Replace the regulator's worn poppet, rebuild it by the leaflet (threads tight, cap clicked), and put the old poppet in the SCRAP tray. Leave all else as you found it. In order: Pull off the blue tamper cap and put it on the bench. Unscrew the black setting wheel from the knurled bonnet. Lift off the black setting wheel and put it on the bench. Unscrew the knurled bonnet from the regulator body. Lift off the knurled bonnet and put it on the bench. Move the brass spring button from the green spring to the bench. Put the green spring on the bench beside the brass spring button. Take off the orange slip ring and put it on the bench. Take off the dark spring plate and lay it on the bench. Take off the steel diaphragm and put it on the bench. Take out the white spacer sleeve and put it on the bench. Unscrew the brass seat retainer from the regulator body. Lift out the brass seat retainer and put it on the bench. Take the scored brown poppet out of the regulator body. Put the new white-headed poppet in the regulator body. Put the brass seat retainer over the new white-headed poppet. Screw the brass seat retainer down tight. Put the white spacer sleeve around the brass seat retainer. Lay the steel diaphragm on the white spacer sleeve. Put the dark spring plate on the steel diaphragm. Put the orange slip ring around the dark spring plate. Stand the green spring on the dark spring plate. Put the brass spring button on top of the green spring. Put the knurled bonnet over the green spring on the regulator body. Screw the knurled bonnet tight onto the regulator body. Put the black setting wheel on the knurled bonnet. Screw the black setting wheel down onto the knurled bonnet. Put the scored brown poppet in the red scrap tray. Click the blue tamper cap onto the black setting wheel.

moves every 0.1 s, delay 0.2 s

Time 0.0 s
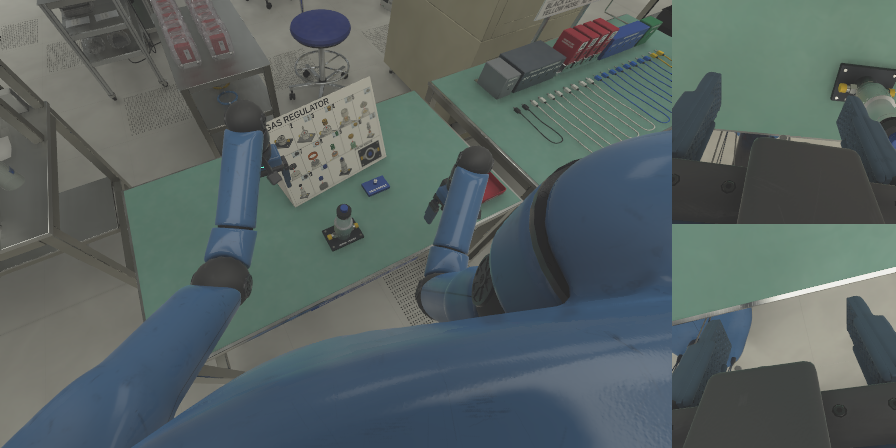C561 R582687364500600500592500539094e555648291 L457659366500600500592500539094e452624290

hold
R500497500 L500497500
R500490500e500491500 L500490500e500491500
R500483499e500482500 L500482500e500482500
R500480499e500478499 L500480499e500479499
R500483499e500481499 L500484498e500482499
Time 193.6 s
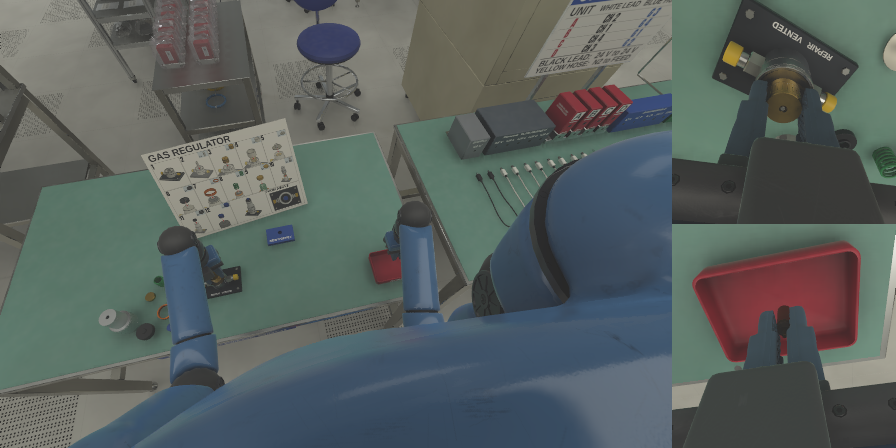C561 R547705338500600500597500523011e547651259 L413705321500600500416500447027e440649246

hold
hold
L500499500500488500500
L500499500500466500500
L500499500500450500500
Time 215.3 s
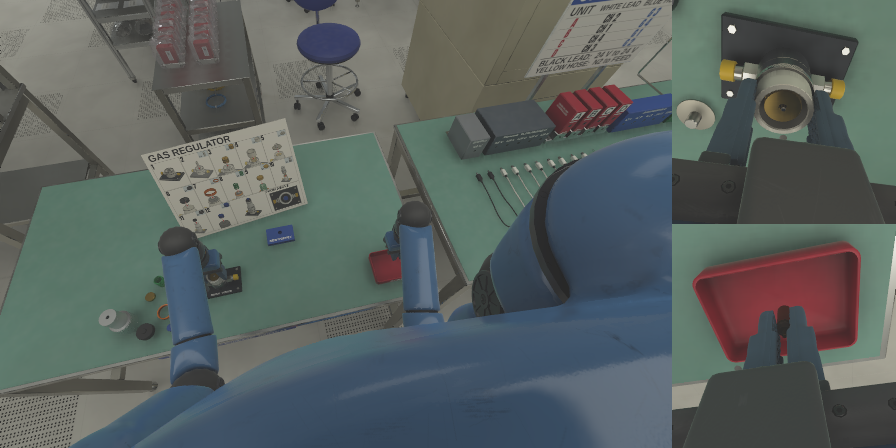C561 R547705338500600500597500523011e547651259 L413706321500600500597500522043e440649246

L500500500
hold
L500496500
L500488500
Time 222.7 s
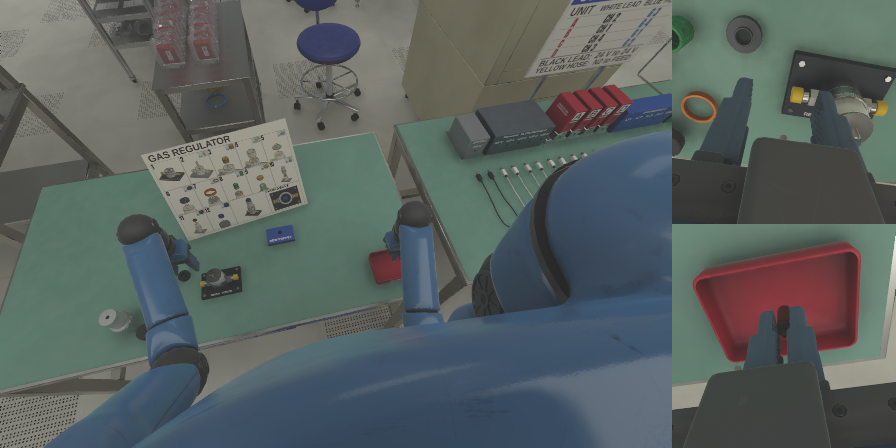C561 R547705338500600500597500523011e547651258 L390702325501600500597499522048e429644256

L485524502
L495515501
L500507500
hold
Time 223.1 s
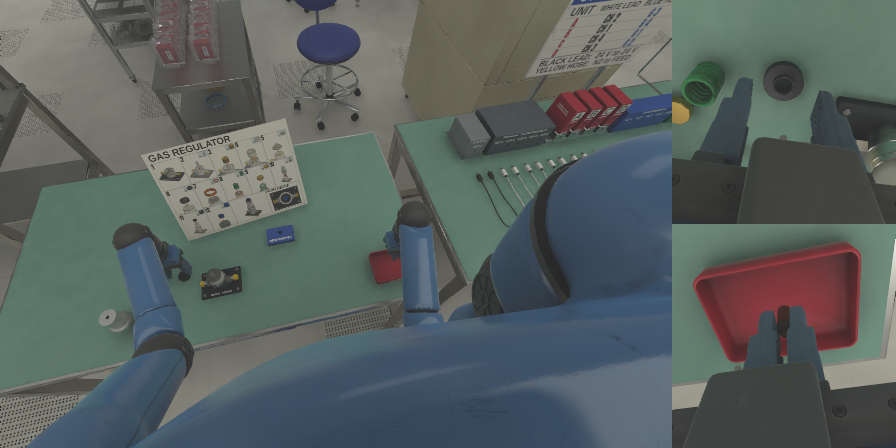C561 R547705338500600500597500523011e547651258 L382713326500600500597500522048e425641260

hold
hold
L500507500
L500513500
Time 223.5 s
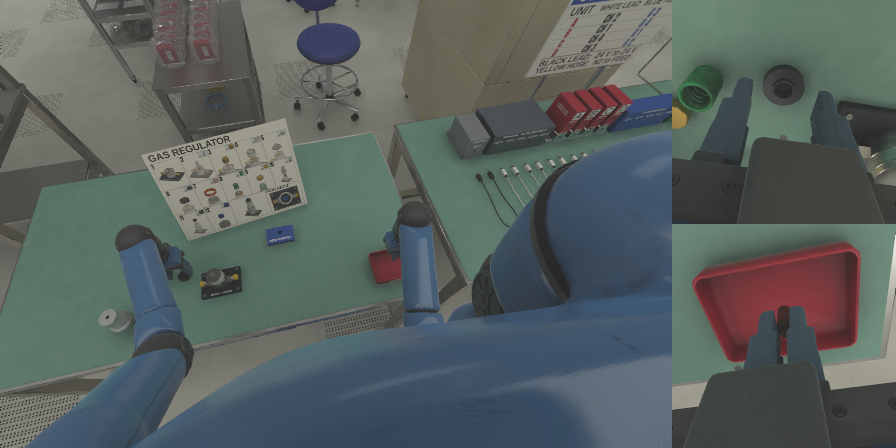C561 R547705338500600500597500523011e547651259 L382714326500600500597500522048e425642260

L500513500
L500511500
L500506500
hold
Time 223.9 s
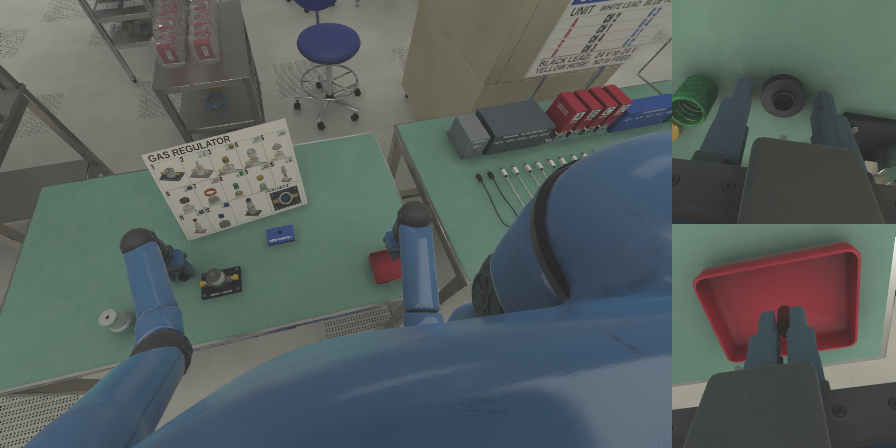C561 R547705338500600500597500523011e547651258 L382719326500600500597500522048e424641261

hold
L500499500500500500460
L500500500500500500460
L500500500500500500460
hold
L500499500500500500464
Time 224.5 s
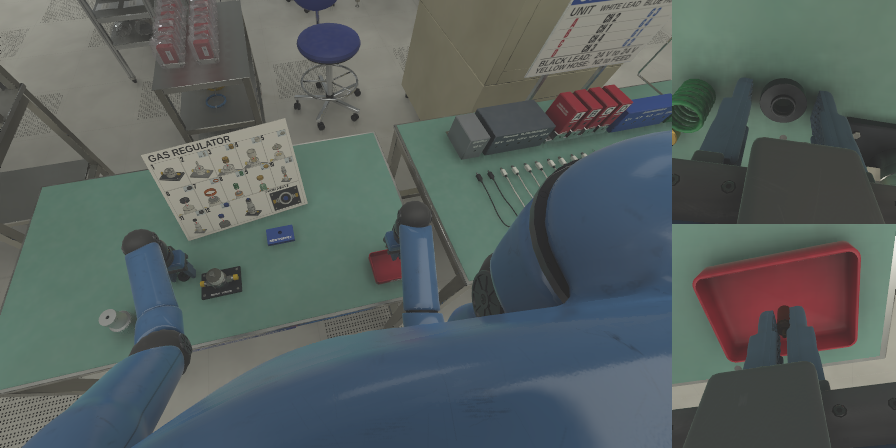C561 R547705338500600500597500523011e547651259 L382720326500600500597500522043e424641261

hold
L500497500
L500492500
L503483499
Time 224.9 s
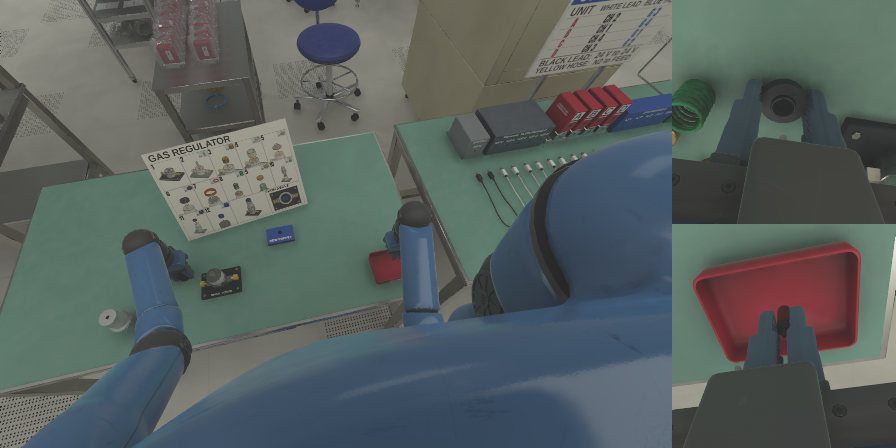C561 R547705338500600500597500523011e547651259 L382719326500600500597500522035e424641261

L507474498
L515467497
L526463495
L535465493
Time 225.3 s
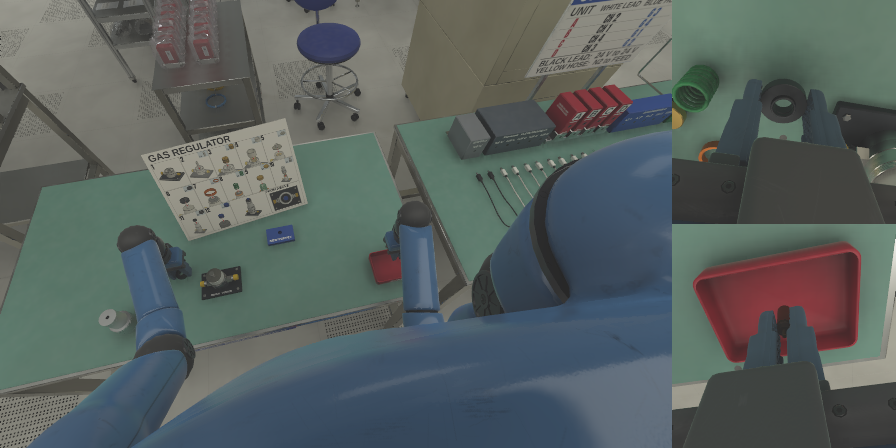C561 R547705338500600500597500523011e547651258 L386708326500600500597500522035e428643258

L541467492
L542473492
L540483492
L532493494
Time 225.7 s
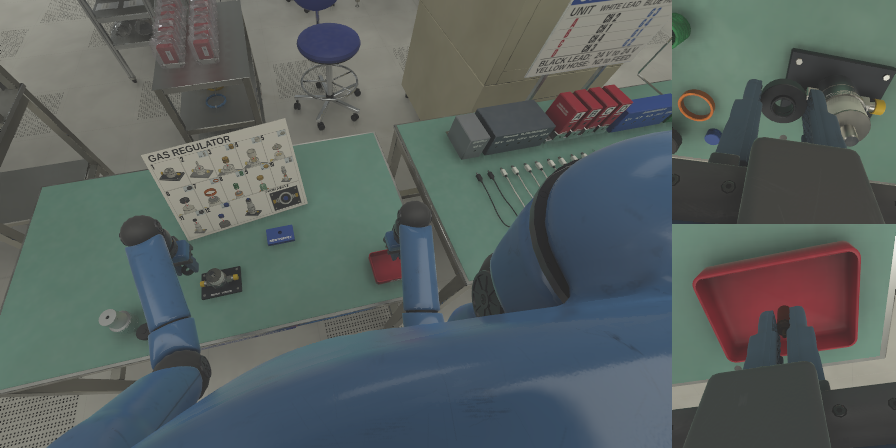C561 R547705338500600500597500523011e547651259 L400695323499600501597500522035e436647251

L522500496
L512502498
hold
L501500500
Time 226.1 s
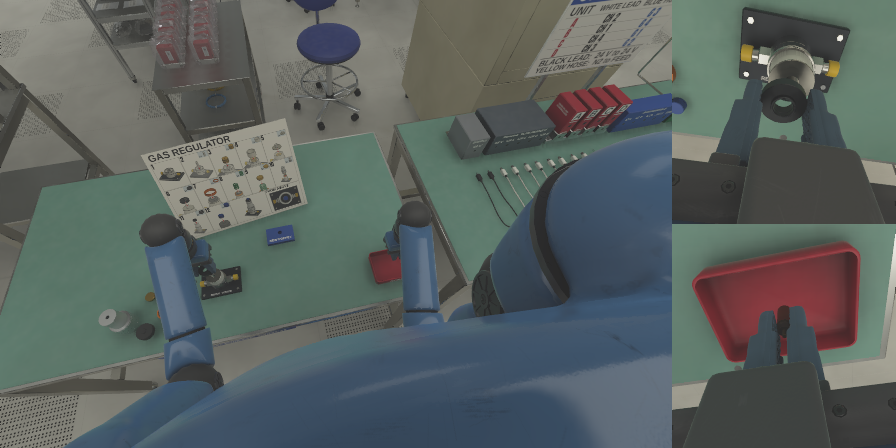C561 R547705338500600500597500523011e547651259 L412693321500600500597500522035e439649247

hold
hold
L500507499
L500514499
L500516500
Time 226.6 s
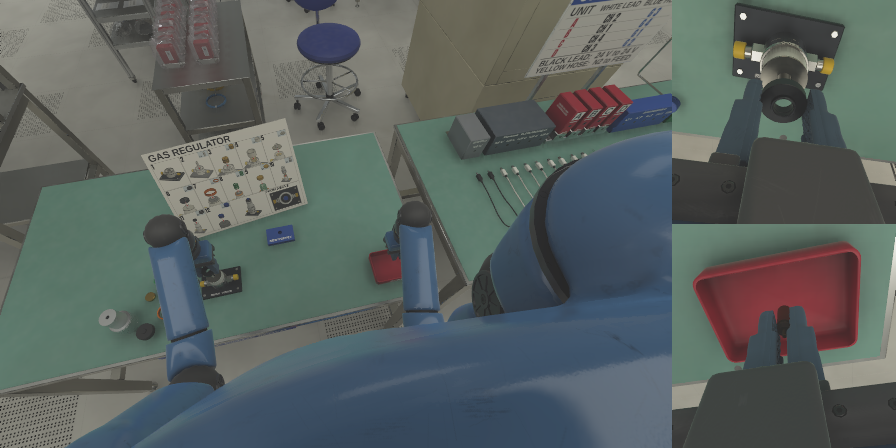C561 R547705338500600500597500523011e547651258 L413693321500600500597500522035e440649247

L500514500
L500510500
L500506500
hold
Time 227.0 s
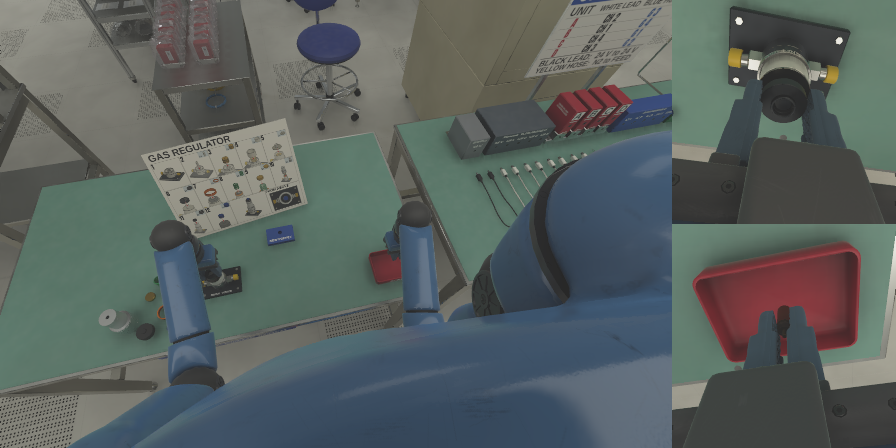C561 R547705338500600500597500523011e547651258 L413700321500600500597500522035e440649246

hold
L501500500
hold
L500500500
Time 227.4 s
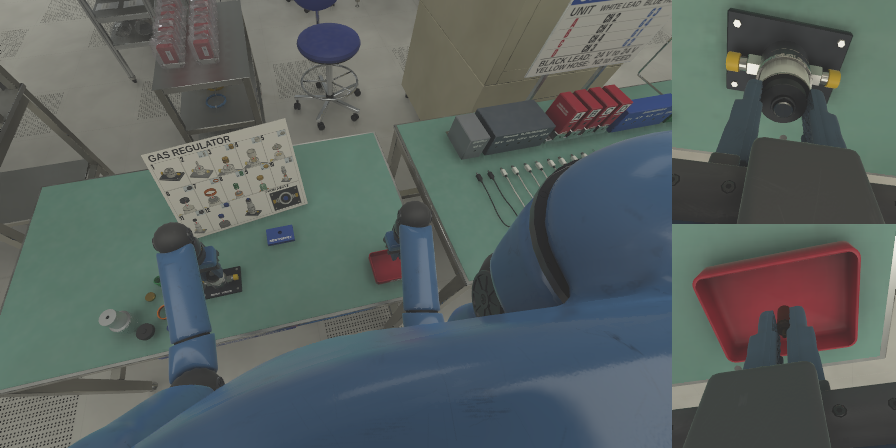C561 R547705338500600500597500523011e547651259 L413701321500600500597500522035e440649246

hold
L500500500500500500512
hold
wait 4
L500497500
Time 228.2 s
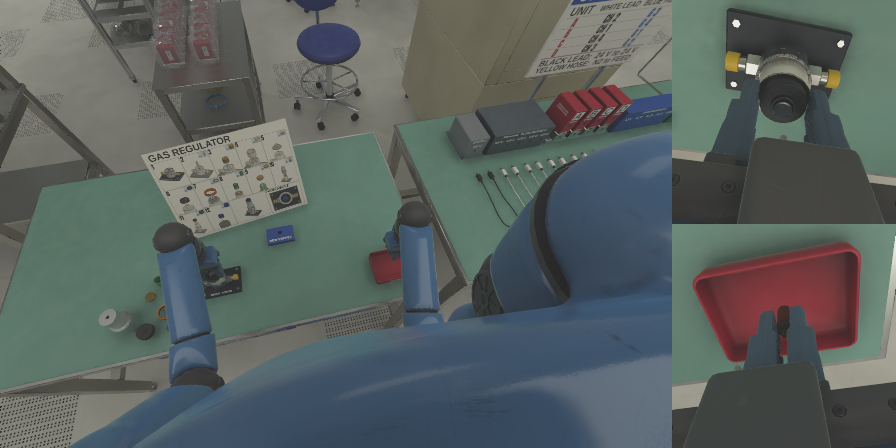C561 R547705338500600500597500523011e547651259 L413701321500600500597500522047e440649246

L500493500
L499488499
L499486499
L495487497500500500510
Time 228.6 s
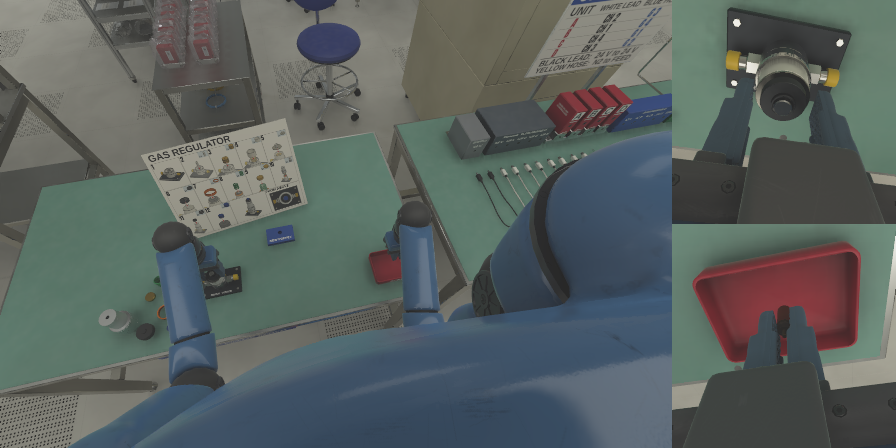C561 R547705338500600500597500523011e547651259 L413699321500600500597500522047e440649246

L487491492
L478496486
L470499482
L466504480
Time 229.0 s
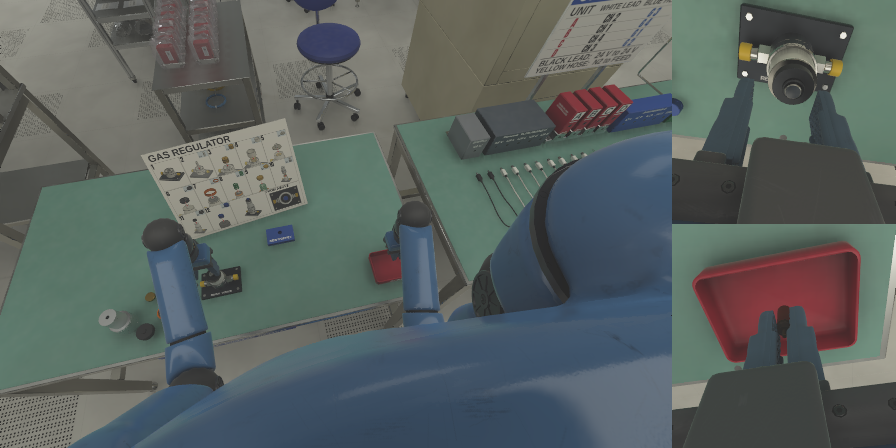C561 R547705338500600500597501523011e547651258 L407694317500600500597500522057e439649245

L466512480
L467520480
L467527479
L467530479
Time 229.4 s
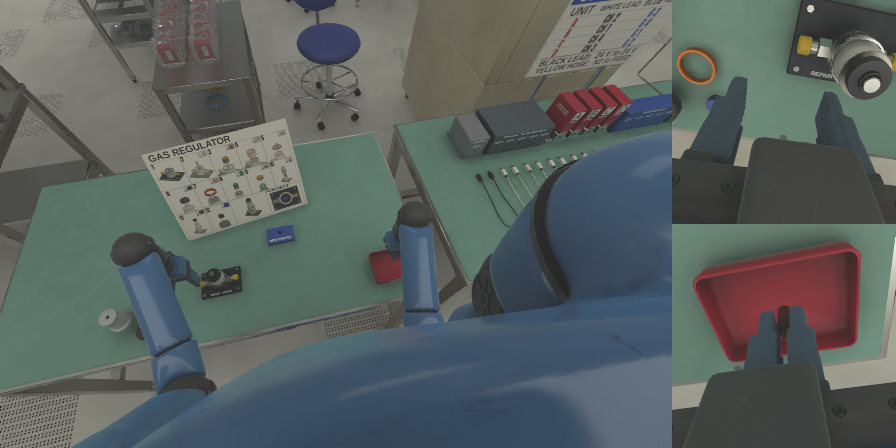C561 R547705338500600500597500523011e547651259 L394698310501600500597499522057e436649242

L467530480
L472525484
L481517489
L489509494
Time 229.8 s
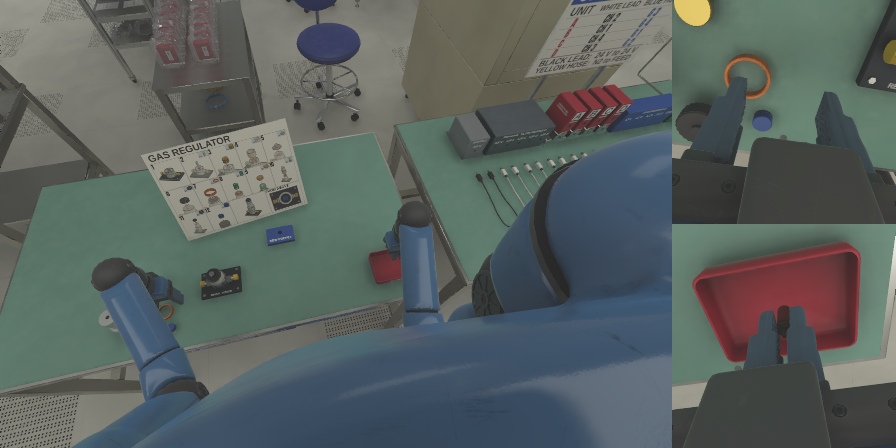C561 R547705338500600500597501523011e547651259 L380711301501600500597499522057e432649241

hold
hold
hold
hold
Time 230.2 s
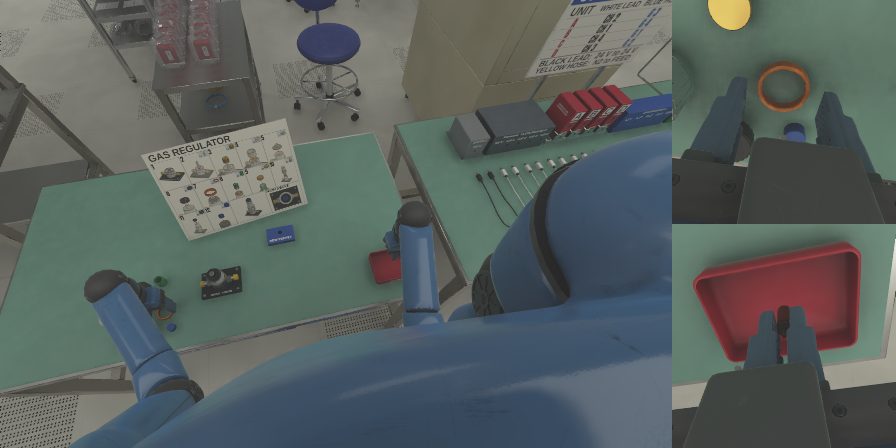C561 R547705338500600500597500523011e547651259 L376714298500600500597500522057e431649241

L500506500
L499512500
L500512500
L500509500
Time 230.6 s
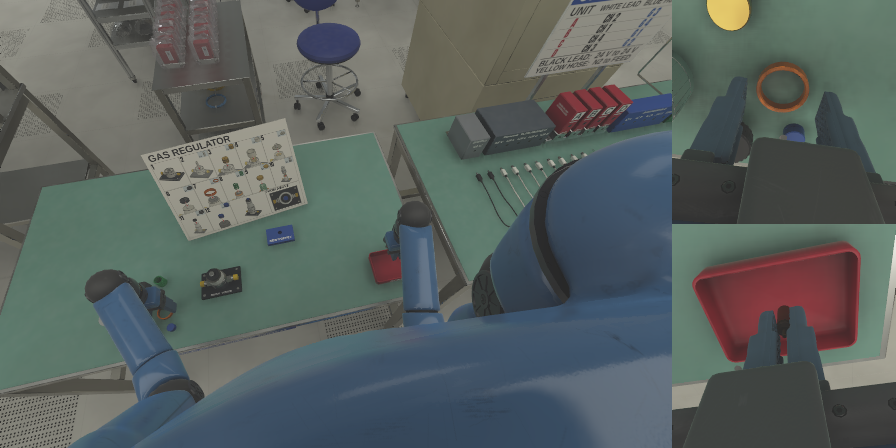C561 R547705338500600500597500523011e547651259 L376716298500600500597500522057e431649242

hold
L500501500
L500500500500500500460
L500500500500500500460
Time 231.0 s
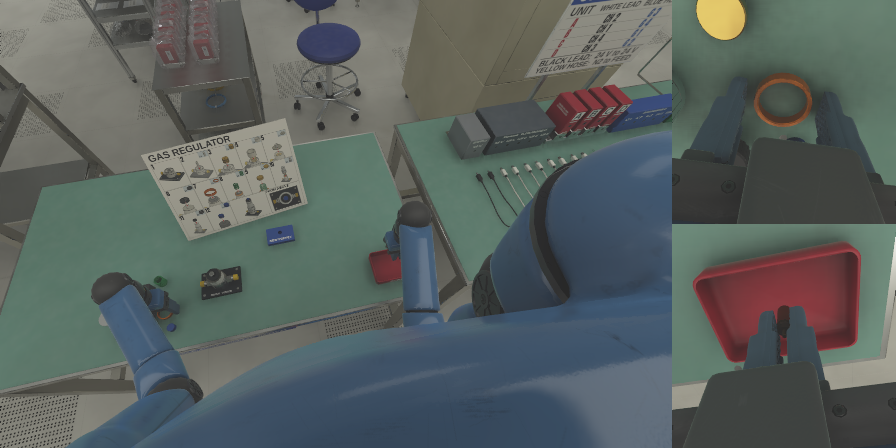C561 R547705338500600500597500523011e547651259 L376720299500600500597500522057e431649242

L500499500500500500460
hold
hold
L500500500500500500460
L500500500500500500490
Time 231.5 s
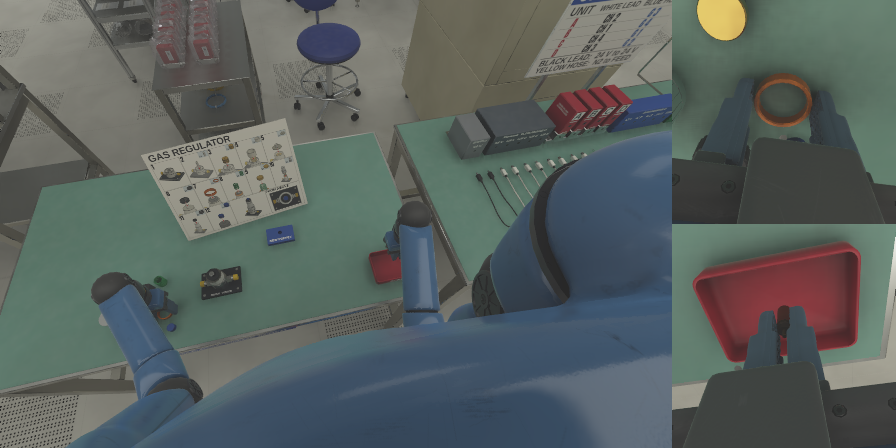C561 R547705338500600500597500523011e547651259 L376719299500600500597500522043e431649242

L500500500500500500490
L501499500500500500490
L504496502
L508491505
L516483509
L524475513
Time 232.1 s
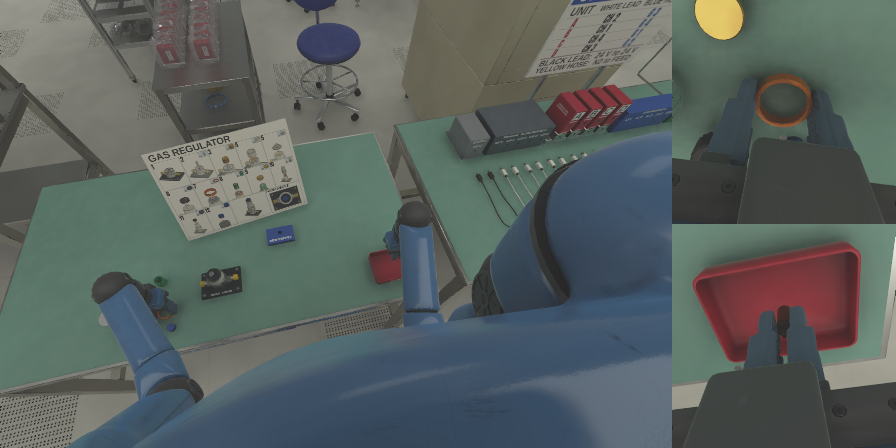C561 R547705338500600500597500523011e547651259 L377718299500600500597500522043e432649242

L529470517
L532468519
L533468520
L533469520
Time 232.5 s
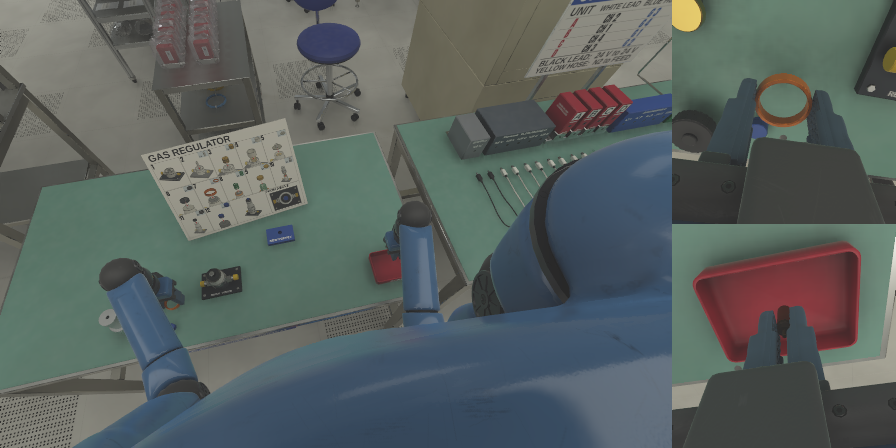C561 R547705338500600500597500523011e547651259 L388707306499600500597501522043e436649241

L533473520
L533480519
L530488517
L526495516
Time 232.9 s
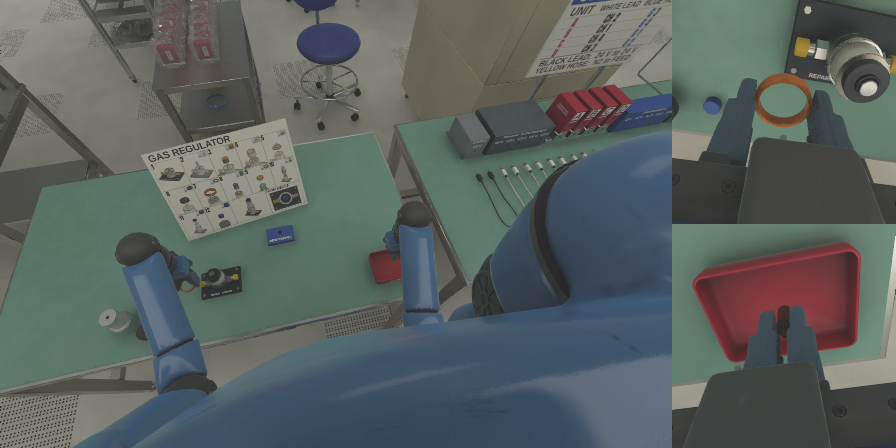C561 R547705338500600500597500523011e547651259 L402694314499600500597501522043e438649244

L518499512
L511502507
hold
L501500500
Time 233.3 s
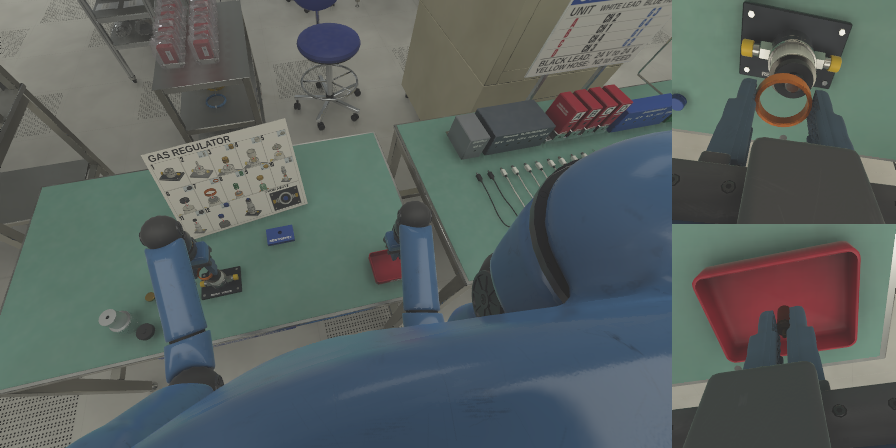C561 R547705338500600500597500523011e547651258 L412692320500600500597500522043e439649247

hold
hold
L500507500
L500514500
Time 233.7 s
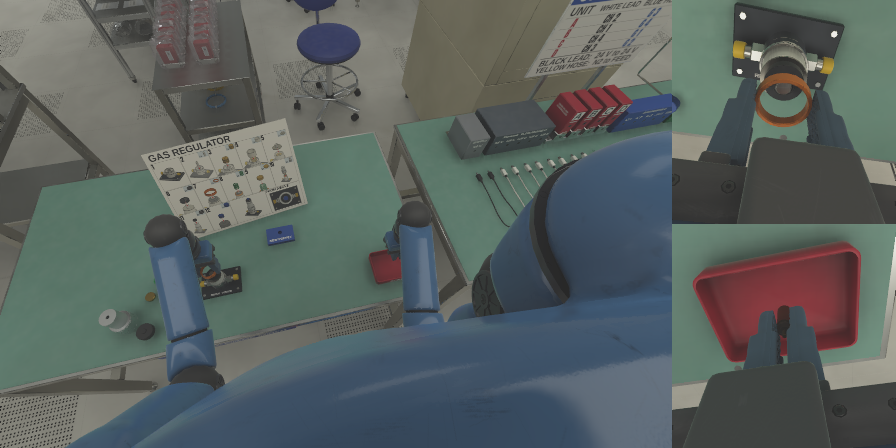C561 R547705338500600500597500523011e547651259 L413693321500600500597500522043e440649247

L500516500
L500515500
L500510500
L500506500
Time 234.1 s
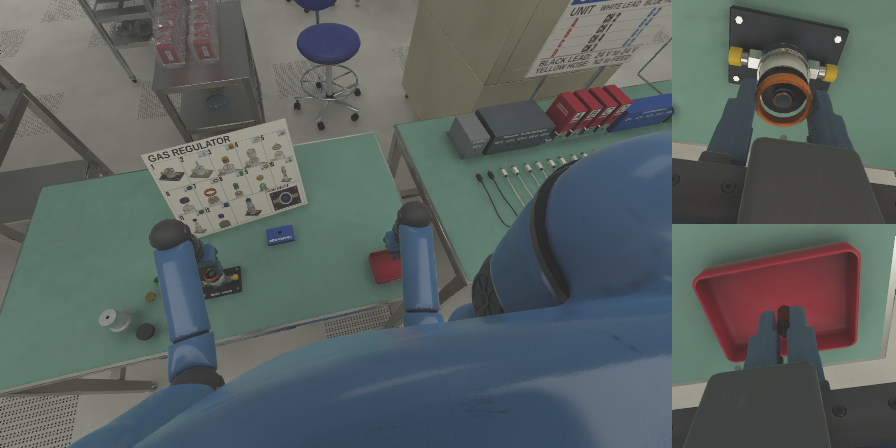C561 R547705338500600500597500523011e547651258 L413699321500600500597500522043e440649246

hold
hold
L500500500500500500512
hold
hold
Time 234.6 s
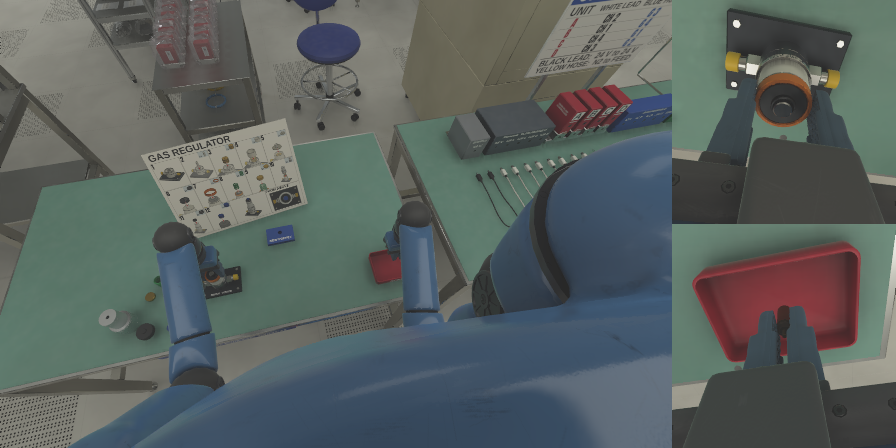C561 R547705338500600500597500523011e547651259 L413701321500600500597500522043e440649246

hold
L500499500
L500492500
L500484500500500500485
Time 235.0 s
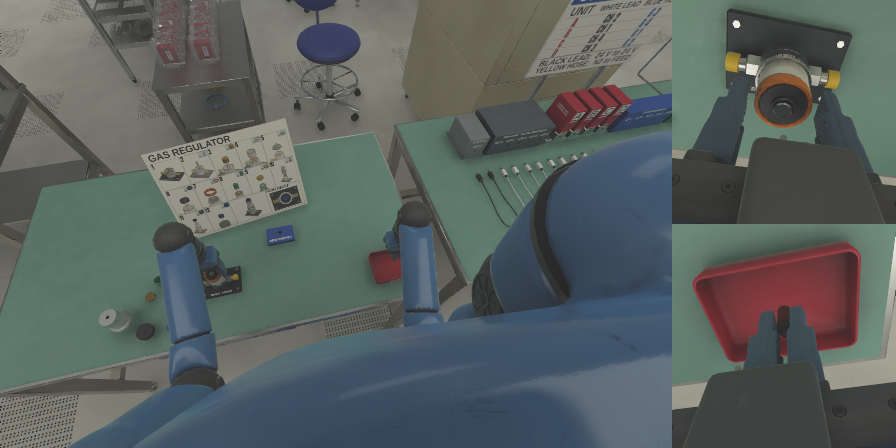C561 R547705338500600500597500523011e547651259 L413701321500600500597500522055e440649246

L496481500
L490483499
L476490499
L463498500
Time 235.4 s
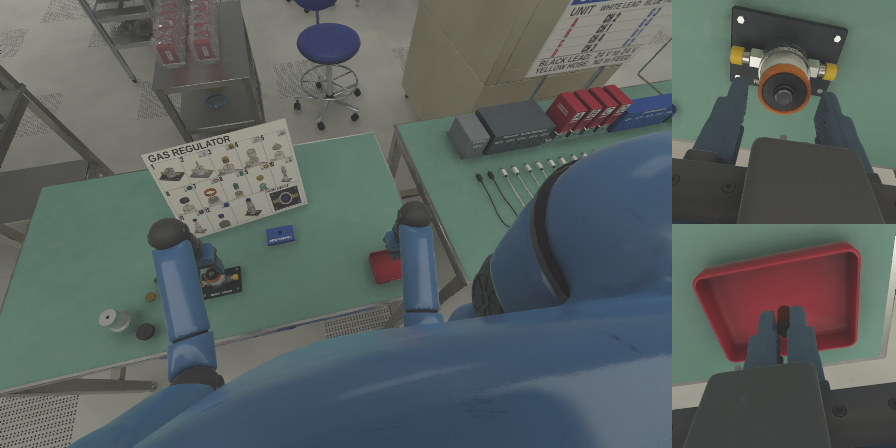C561 R547705338500600500597500523011e547651259 L412694321500600500597500522046e439649247

L456506500
L455512500
L454518500
L455521500
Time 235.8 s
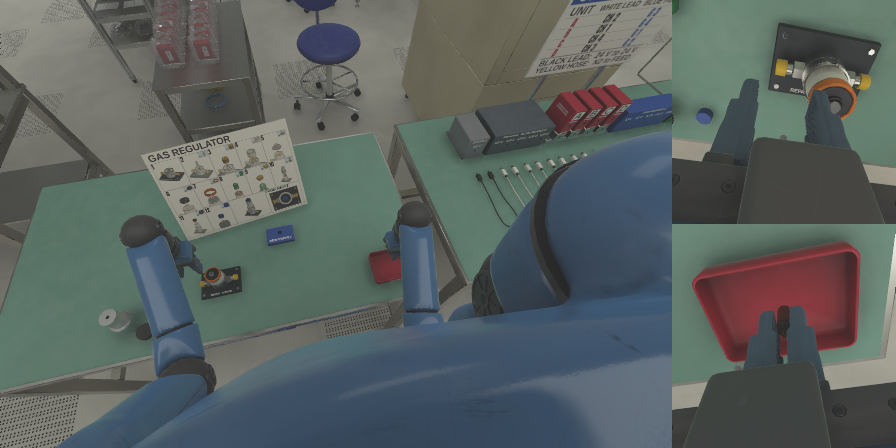C561 R547705338500600500597501523011e547651259 L395695321500600500597500522040e432646252

L455522500
L457522500
L466518499
L477512500
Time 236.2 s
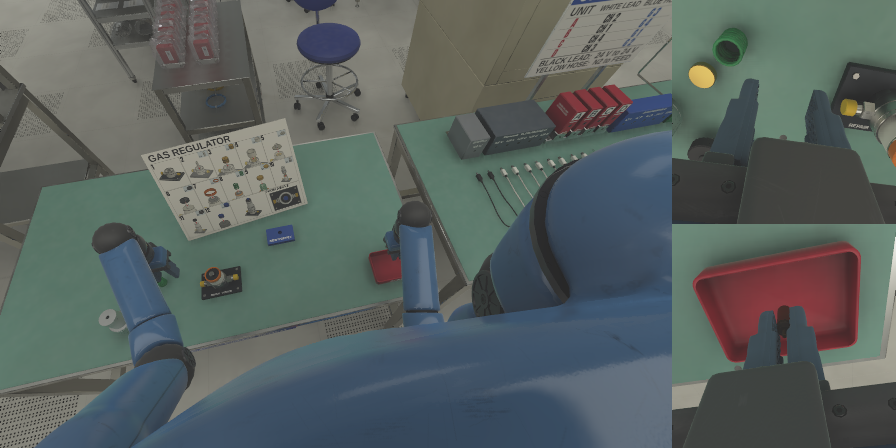C561 R547705338500600500597501523011e547651259 L375704321501600500597499522040e422642258

L488506500
hold
hold
hold
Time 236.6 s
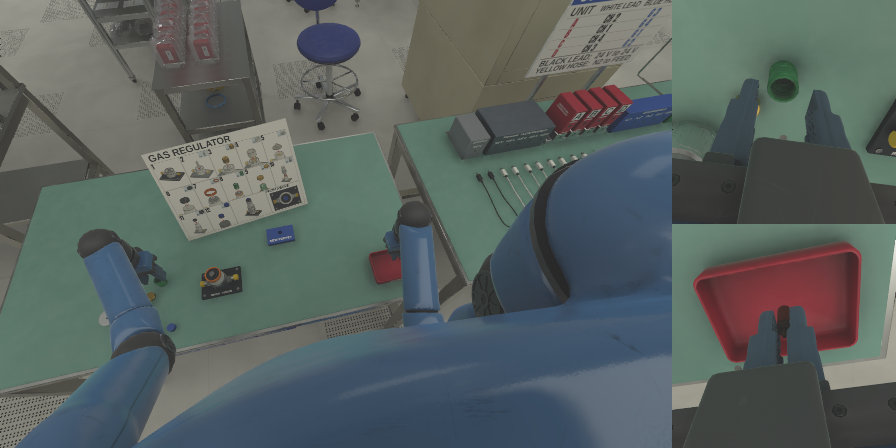C561 R548705338500600500597500523011e547651258 L367709320500600500597500522040e418639260

L500509501
L500518501
L500518501
L500514500
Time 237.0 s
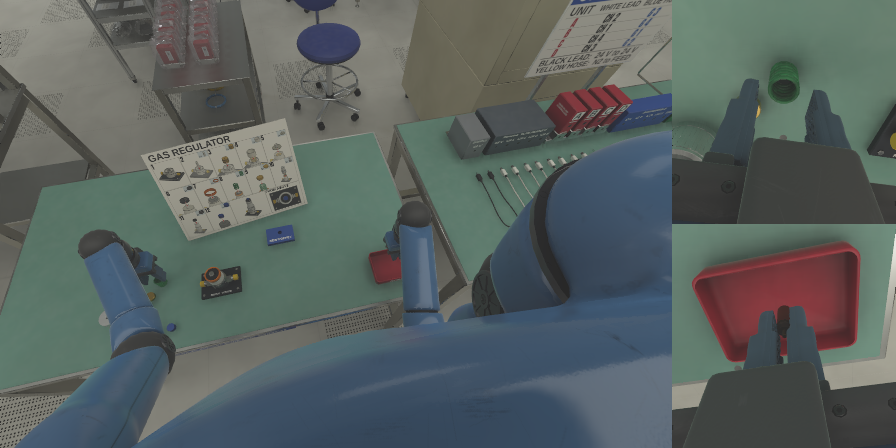C561 R547705338500600500597500523011e547651259 L367712321500600500597500522040e417639261

L500507500
hold
hold
L500500499500500500460
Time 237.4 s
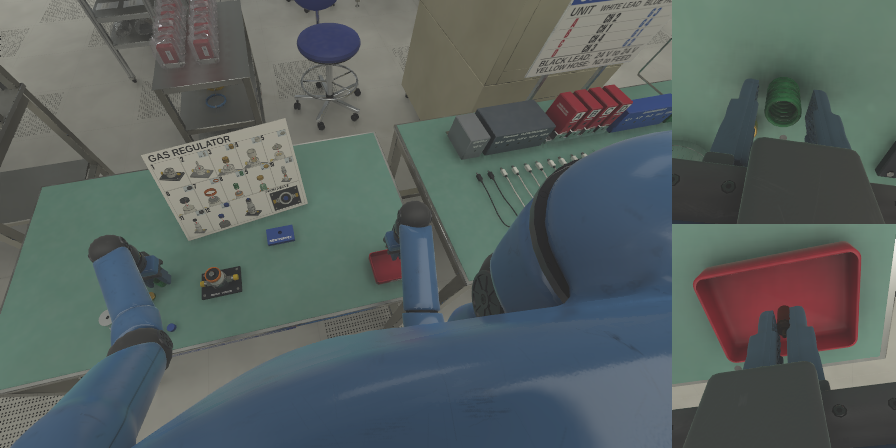C561 R547705338500600500597500523011e547651258 L367717321500600500597500522040e417638262

hold
L500500500
hold
hold
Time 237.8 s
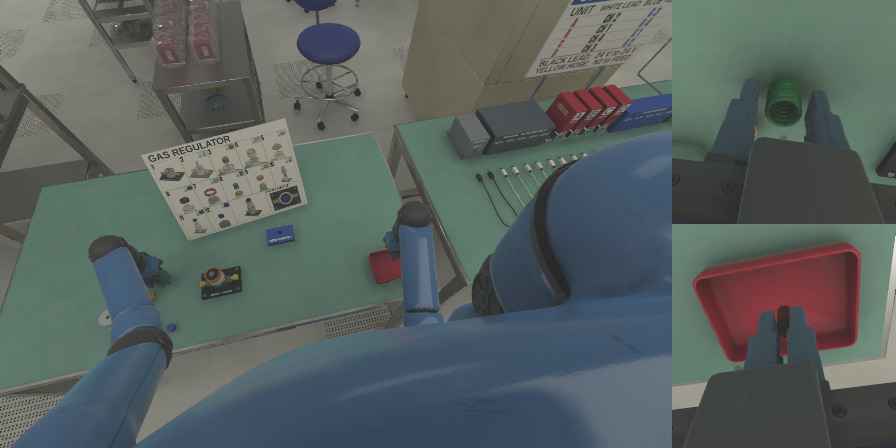C561 R547705338500600500597500523011e547651259 L367717321500600500597500522027e417638261

hold
L501499500
L505495500
L511490500
L521482500
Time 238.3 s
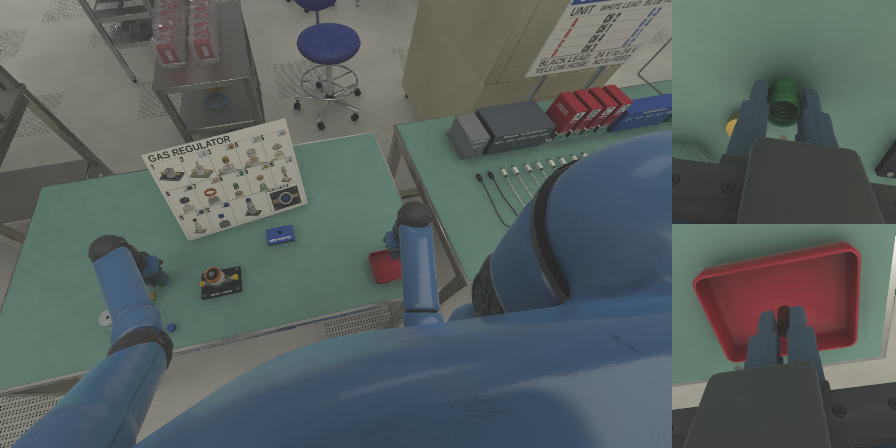C561 R547705338500600500597500523011e547651258 L368716321500600500597500522026e418639261

L529473500
L536468499
L540467499
L541467499
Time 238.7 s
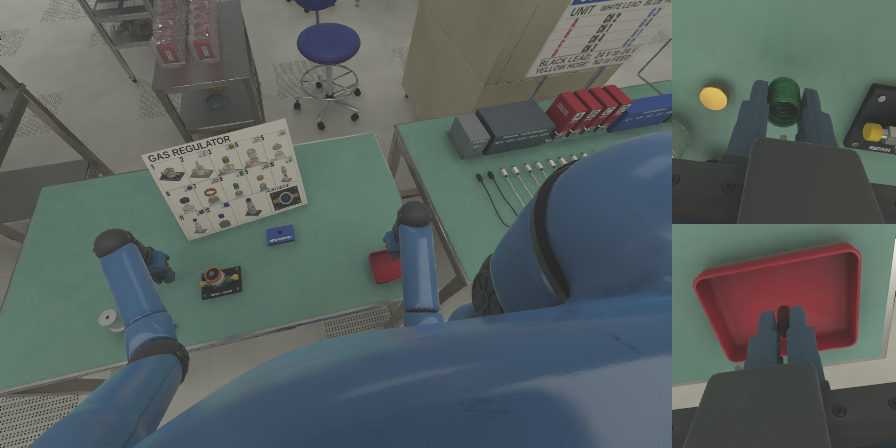C561 R547705338500600500597500523011e547651259 L380705321499600500597500522026e426644255

L540469500
L540476500
L540484500
L537492500
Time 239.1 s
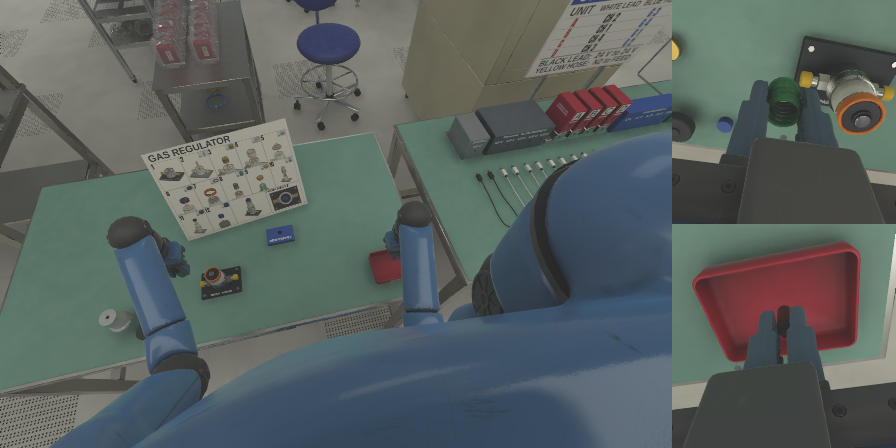C561 R547705338500600500597500523011e547651259 L397692321499600500597501522026e434647251

L533498500
L524500500
L514500499
L506500500
